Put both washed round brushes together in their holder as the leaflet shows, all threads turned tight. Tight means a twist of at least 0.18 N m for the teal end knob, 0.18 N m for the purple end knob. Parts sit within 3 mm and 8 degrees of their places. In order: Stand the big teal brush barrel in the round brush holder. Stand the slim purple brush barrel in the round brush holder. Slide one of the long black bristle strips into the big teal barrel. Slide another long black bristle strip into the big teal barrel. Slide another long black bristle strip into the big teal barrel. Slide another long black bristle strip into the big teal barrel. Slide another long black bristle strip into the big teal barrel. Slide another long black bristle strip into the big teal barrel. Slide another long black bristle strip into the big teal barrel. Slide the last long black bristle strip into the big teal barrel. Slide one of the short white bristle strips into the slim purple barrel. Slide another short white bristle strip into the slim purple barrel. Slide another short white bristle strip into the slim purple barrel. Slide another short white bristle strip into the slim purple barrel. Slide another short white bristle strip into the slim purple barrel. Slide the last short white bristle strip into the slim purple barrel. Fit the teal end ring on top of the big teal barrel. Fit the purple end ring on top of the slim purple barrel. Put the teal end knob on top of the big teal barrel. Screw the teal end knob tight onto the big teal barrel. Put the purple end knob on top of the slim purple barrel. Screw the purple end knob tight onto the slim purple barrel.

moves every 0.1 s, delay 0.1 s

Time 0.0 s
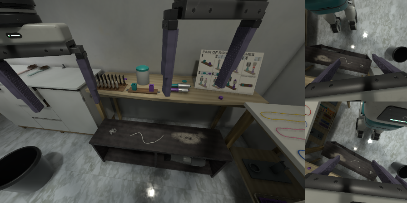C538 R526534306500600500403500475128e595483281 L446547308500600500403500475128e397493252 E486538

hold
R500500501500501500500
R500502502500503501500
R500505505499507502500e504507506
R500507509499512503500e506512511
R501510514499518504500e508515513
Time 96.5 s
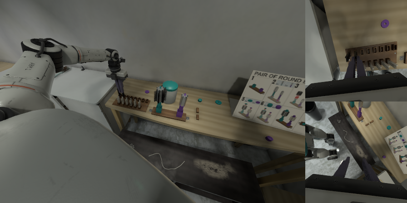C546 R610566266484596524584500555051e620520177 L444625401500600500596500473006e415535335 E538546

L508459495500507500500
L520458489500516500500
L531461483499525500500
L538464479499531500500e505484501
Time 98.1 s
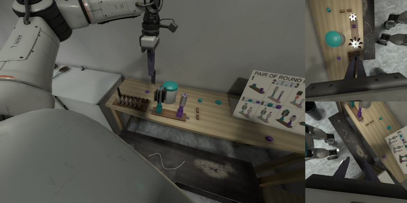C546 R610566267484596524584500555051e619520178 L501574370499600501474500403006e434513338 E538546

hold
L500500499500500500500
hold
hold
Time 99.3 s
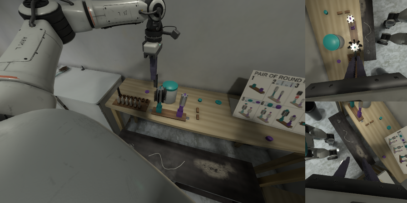C546 R610566267484596524584500555051e620520177 L503578370500600500473500404006e434515339 E538546

hold
hold
L500510500
L500522500
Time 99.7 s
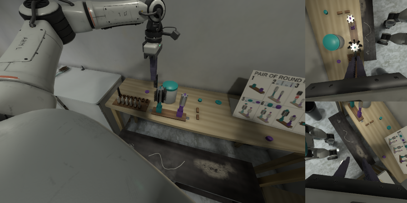C546 R610566267484596524584500555051e620520177 L503580370500600500473500404006e434516339 E538546

L500530500
L500531501
L500529500
L500525500
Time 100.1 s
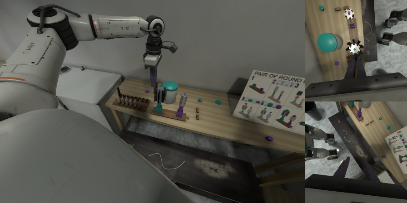C546 R610566267484596524584500555051e620520177 L503593370500600500473500404006e434521340 E538546

L500519500
L500514500e502501501
L500507500500501500500
hold
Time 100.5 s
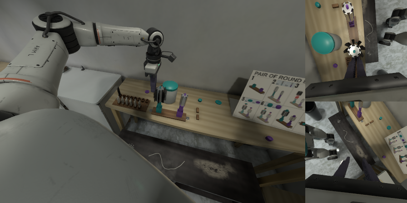C546 R610566267484596524584500555051e620520177 L503599370500600500472500404006e434522341 E538546

hold
hold
L500501500500500500510
L500501500500500500509
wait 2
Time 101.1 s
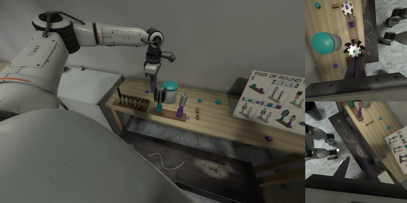C546 R610566267484596524584500555051e620521177 L503600370500600500472500404016e434522341 E538546

L500500500
hold
L500494500
L500484500
L497474502500497500500
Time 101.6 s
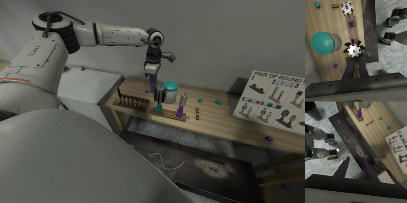C546 R610566267484596524584500555051e620520177 L503598370500600500472500404015e434521340 E538546

L490468505500493500500
L478478511500485500500
L462500519500475500500
L452516525500469500503
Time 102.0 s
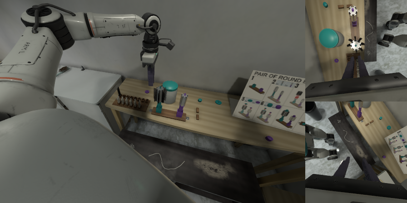C546 R610566267484596524584500555051e620521177 L496588373500600500489500401015e427520338 E538546

L450521526500467500500
L451520525500467500500e477508492
L451520525500467501500e480508492
L450519526500467501505e483511493
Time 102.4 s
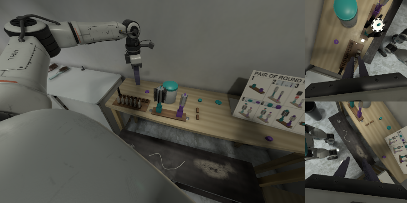C546 R610566267484596524584500555051e620520177 L474596384500600500538500407018e416525335 E538546

L450520526500467500500e486510494
L450519525501467500500
L451519525501467501500
L454522524500469501500
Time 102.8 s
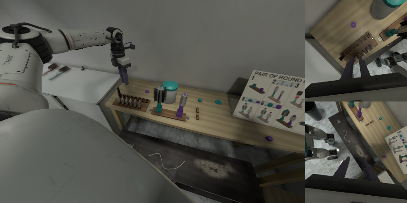C546 R610566267484596524584500555051e620520177 L452605396500600500578500438020e411529333 E538546

L461525521500473500500
L472526515501479500500
L486523507501488501500
L496516503501495501500
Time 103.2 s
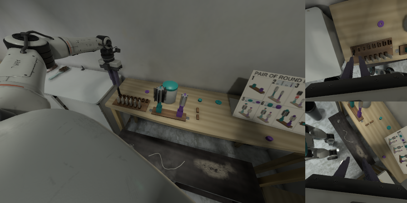C546 R610566267484596524584500555051e620520177 L437616403501600499596499471020e413533334 E538546

hold
hold
hold
hold
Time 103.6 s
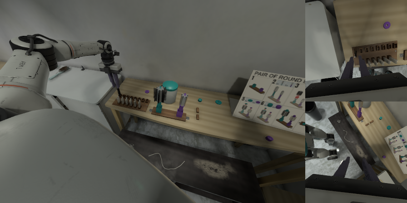C546 R610566267484596524584500555051e620520177 L437618404500600500596500473020e413534334 E538546

L500507500
L500514500
L499517500
L499516500
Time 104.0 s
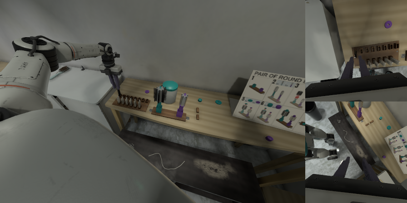C546 R610566267484596524584500555051e620520177 L436623404500600500596500473020e414535335 E538546

L500514500
L501512500
L500507500
L500502500
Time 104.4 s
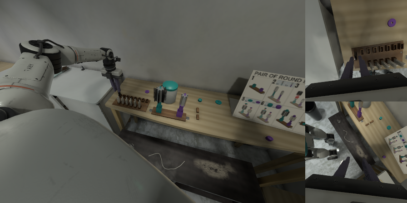C546 R610566267484596524584500555051e620520177 L436628404500600500596500473020e415537335 E538546

hold
L500500500500500500480
hold
hold
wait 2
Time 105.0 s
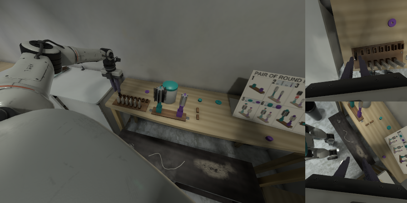C546 R610566267484596524584500555051e620520177 L436628404500600500596500473007e415537335 E538546

hold
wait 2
L500489500
L501476500
L505463498500504500500
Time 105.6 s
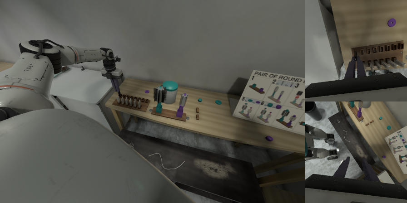C546 R610566266484596524584500555051e620520177 L436625404500600500596500473006e414535335 E538546

L511456495500511500500e493483495
L523458490500524500500
L535465486499536500500
L541471484499541501500
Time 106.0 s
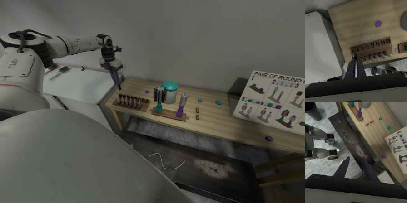C546 R610566267484596524584500555051e620521177 L444608401500600501586500448006e412530333 E538546

L543472483499543500500
L542472483499543500500
L542472483499543500500
L543473483500543500500e517485506
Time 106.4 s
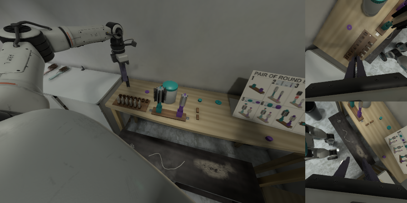C546 R610566267484596524584500555051e620521177 L462595393500600500537501407006e416526335 E538546

L543473483500543500500
L542472484499543500500
L542473484499542500500
L542473483499542500500
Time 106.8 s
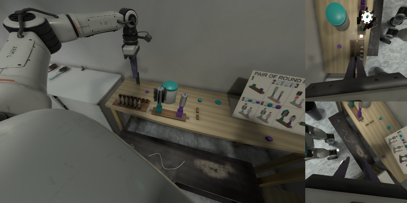C546 R610566267484596524584500555051e620521177 L481583386499600500472500404006e426519337 E538546

L543474483500542500500
L543481484500539499500e529488504
L541491484499534500500e529491503
L531501487500523500500e522496503
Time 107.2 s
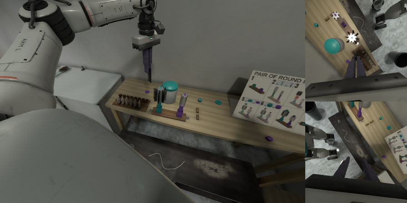C546 R610566267484596524584500555051e620520177 L500573379500600500422500437006e438514339 E538546

L521508491500512500500
L510506496500505499500
hold
hold
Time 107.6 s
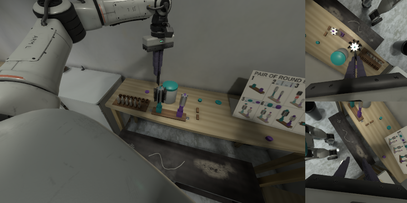C546 R610566267484596524584500555051e620520177 L507575375500600500412500452006e442515340 E538546

L500501500
hold
L500501500
L499503501500499500500
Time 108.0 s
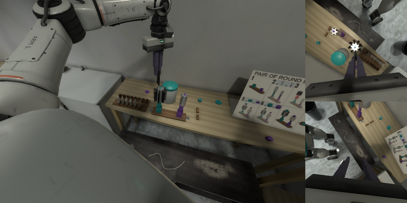C546 R610566267484596524584500555051e620520177 L508575375500600500413500451006e441515340 E538546

L499504501
L499505500
L500505500
L500505500
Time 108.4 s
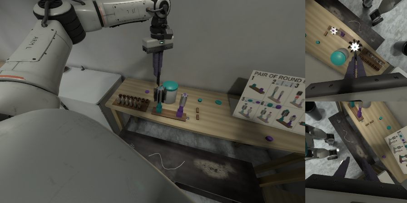C546 R610566267484596524584500555051e620520177 L507577375500600500413500451006e441516340 E538546

L500504500
hold
hold
hold
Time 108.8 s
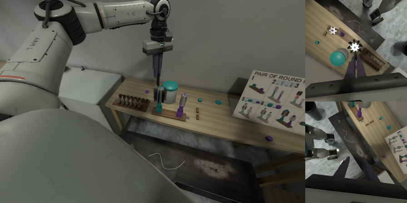C546 R610566267484596524584500555051e620520177 L507579376500600500413500451006e441516340 E538546

L500510500
L500522500
L500530500
L500531500
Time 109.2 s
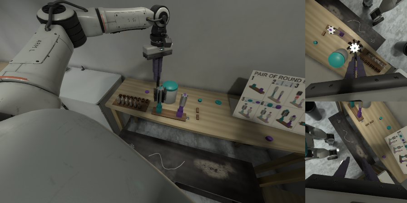C546 R610566267484596524584500555051e620520177 L507587376500600500413500451006e441519341 E538546

L500529500
L500525500
L500519500
L500514500
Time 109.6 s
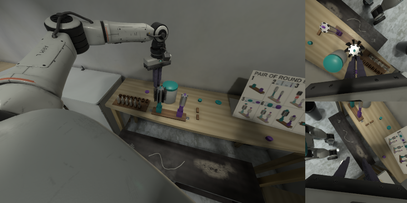C546 R610566267484596524584500555051e620520177 L507598375500600500413500451006e440524342 E538546

L500507500
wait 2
L500501500500500500510
L500501500500500500509
hold
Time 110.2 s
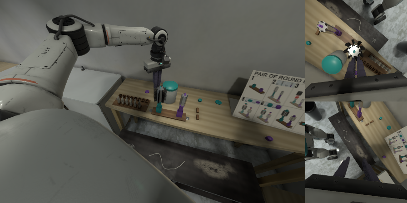C546 R610566267484596524584500555051e620520177 L507599376500600500413500451006e440524342 E538546

hold
hold
hold
L500494500
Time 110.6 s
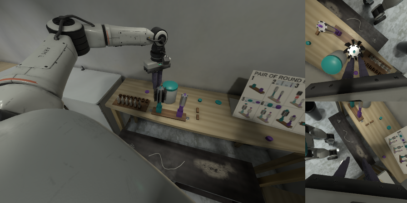C546 R610566267484596524584500555051e620520177 L507600375500600500413500451015e440524342 E538546

L500483500e500490498
L498473500500497500500
L494465500500492500500
L487471500500482500504
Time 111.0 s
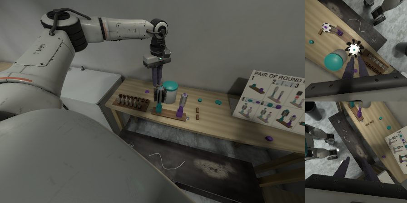C546 R610566267484596524584500555051e620520177 L506589376500600500416500446015e439520341 E538546

L478488498500469500500
L473503498499461500506
L474510499499459500500
L478516499500458500500e481502495
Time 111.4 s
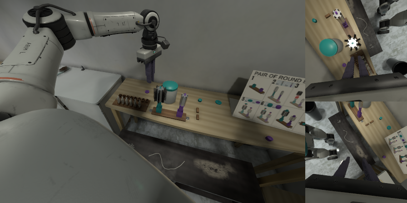C546 R610566267484596524584500555051e620520177 L496588375500600500455500410015e430520339 E538546

L482521498500458501500
L484524498500458500500
L485526499500458500500
L485527499500458500500
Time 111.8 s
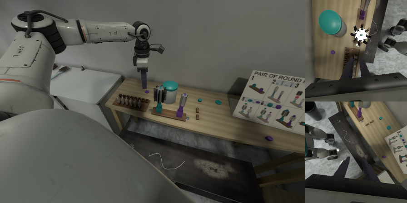C546 R610566267484596524584500555051e620520177 L488598374500600500518500402021e423523337 E538546

L486527499500458500500
L486526499500458500500
L485526500500459500500e491506497
L487528499500460500500e494504498
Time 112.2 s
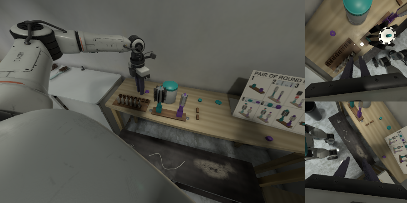C546 R610566267484596524584500555051e620520177 L482609374500600500573500431021e419527336 E538546

L489530499500462500500
L492530500500470500500
L495526500500481500500
L498517500501490500500
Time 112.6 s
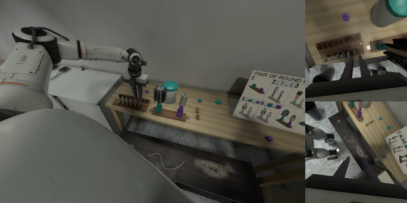C546 R610566267484596524584500555051e620520177 L478622374499600499595500470021e418530336 E538546

L500507500
hold
L501499500500500499500
hold
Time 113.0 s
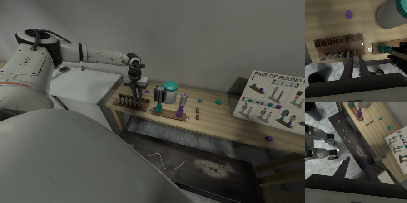C546 R610566267484596524584500555051e620520177 L478624374500600500596500473021e418531337 E538546

L500500500
L500504500
L500510500
L500514501
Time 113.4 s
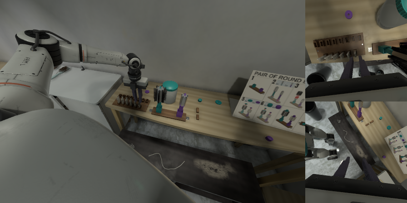C546 R610566267484596524584500555051e620520177 L478626374500600500596500473021e418531337 E538546

L500516500
L500516500
L500514500
L500509500
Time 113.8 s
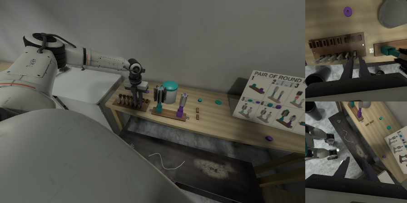C546 R610566267484596524584500555051e620520177 L478633374500600500596500473021e420533338 E538546

L500504500
hold
hold
L500500500500500500479
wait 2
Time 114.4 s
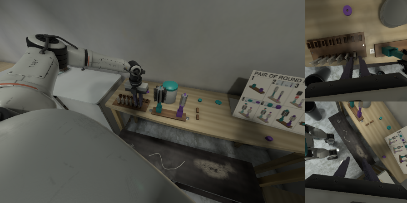C546 R610566267484596524584500555051e620520177 L478634374500600500596500473021e421534338 E538546

hold
hold
hold
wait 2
L501489500
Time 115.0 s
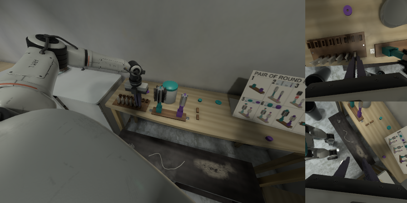C546 R610566267484596524584500555051e620520177 L478634374500600500596500473006e421534338 E538546

L501476500
L502462500500503500500
L503454499499509500500
L509449498499521500500
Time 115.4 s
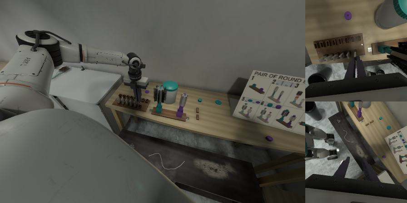C546 R610566267484596524584500555051e620520177 L479619374501600501594500467006e417530336 E538546

L514448498499532501500
L518448498500539501500
L520450498500541501500
L520451498500542500500e516481503
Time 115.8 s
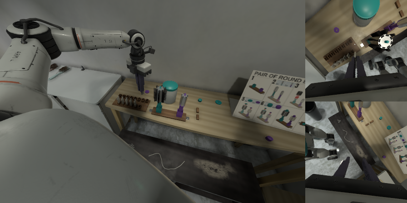C546 R610566267484596524584500555051e620520177 L487596373500600500563500422006e421524337 E538546

L521453498499543500500e519481503
L526460497500543500500e524483504
L533470496500543500500e530485505
L540481496500542500500
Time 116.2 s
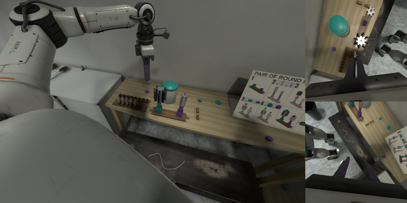C546 R610566266484596524584500555051e620520177 L498578372500600500503500400006e431516338 E538546

L546491495500542500500
L551499495500543500500
L554502495500543500500
L555503494501542499500
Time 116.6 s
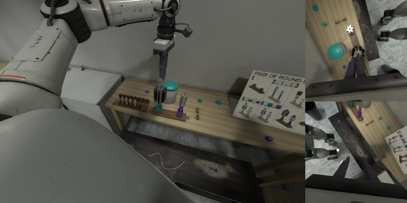C546 R610566267484596524584500555051e620520177 L520576369499600499442499418006e452515340 E538546

L553504494501542499500
L548509495501540499500
L541514496500535499500
L525519498500524499500
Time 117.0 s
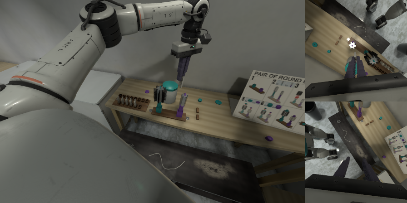C546 R610566267484596524584500555051e620520177 L541580367499600499406499465006e472518338 E538546

L510519499501512499500
L501512500501504499500
L499504500500501500500
hold
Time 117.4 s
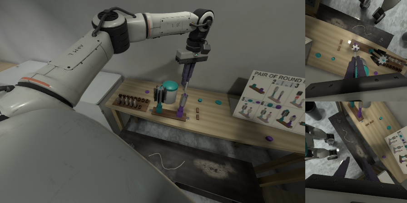C546 R610566267484596524584500555051e620520177 L543585366500600500403500475006e474521338 E538546

L500500500
hold
L499500500500501500500
L499501500500502500500e499498500
L499502500500502500500e499498500
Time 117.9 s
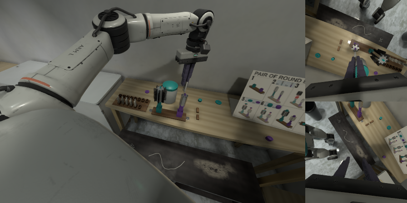C546 R610566267484596524584500555051e620520177 L543585366500600500403500476006e473521338 E538546

L499503500500502500500e499499500
L500505501
L500505501
L500505500
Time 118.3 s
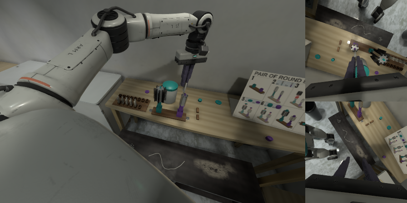C546 R610566266484596524584500555051e620520177 L543587367500600500402500479006e473521339 E538546

L500505500
hold
hold
hold
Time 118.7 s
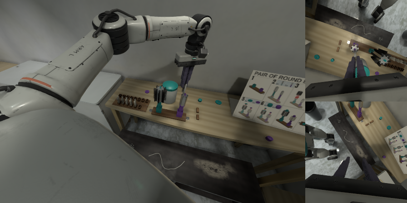C546 R610566267484596524584500555051e620520177 L543589367500600500402500479006e473522339 E538546

L500508500
L500517500
L500524500
L500526500
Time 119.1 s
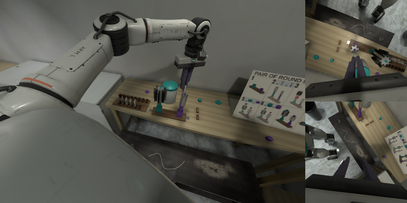C546 R610566267484596524584500555051e620520177 L543593367500600500402500478006e473524339 E538546

L500522500
L500517500
L500513500
L500511500
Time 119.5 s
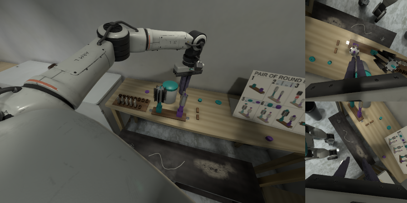C546 R610566267484596524584500555051e620520177 L543602367500600500402500478006e473528340 E538546

L500505500
L500501500
hold
hold
